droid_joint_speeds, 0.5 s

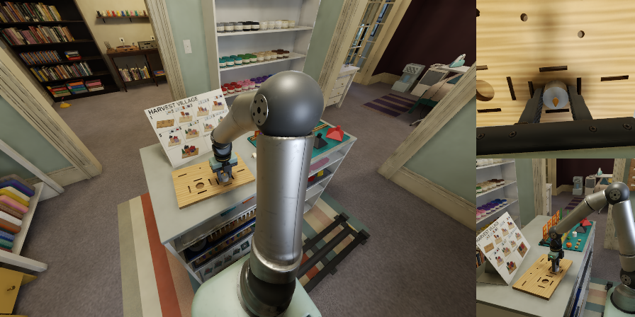R joints 34 16 28 121 -10 45 4, 443 -68 36, 0 0 -100, -8 -100 0, 37. Torso joints 484. Base. Head -29 44. Camera 4 110 600, 63 -36 -69, -49 -87 0

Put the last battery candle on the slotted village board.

[0.02, -0.06, 0.01, -0.02, 0.04, 0.07, -0.04, 0.56, 0.000, 0.000, 0.000, 0.000, 0.00, 0.00]
